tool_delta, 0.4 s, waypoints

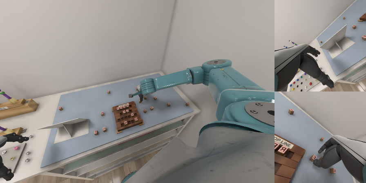R 23 493 432, 0 100 0, -13 0 99, 15, tips 15 26 124, 15 68 125, 6 44 74. L -421 391 74, 0 100 0, 40 0 -92, 96, tips 15 12 123, 21 -106 124, 4 -106 125. Base. Head -35 45. Camera 552, 0 71 71, 100 0 0

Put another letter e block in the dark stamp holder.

R502500524500500501501t500499500i500500500m500500500 L500500500 B500500500 E501500
